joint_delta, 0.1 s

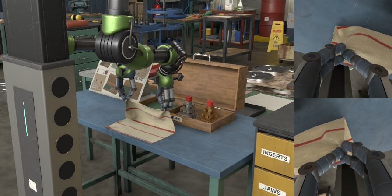R joints -9 -16 99 39 -70 104, 368 -111 124, 0 0 -100, -26 -97 0, 0, tips 0 -7 146, 12 6 148, -12 0 145. L joints -8 -16 99 39 -70 104, 367 113 125, 0 0 -100, 26 -97 0, 0, tips 0 8 146, 12 -4 148, -12 -4 147. Torso joints 833. Base. Camera -733 -1085 600, 69 67 -29, 69 -72 -1

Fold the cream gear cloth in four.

R485453485515555467500t500512494i500488495m500495498 L490450487515554466500t500486494i500511495m500510495 B500500500
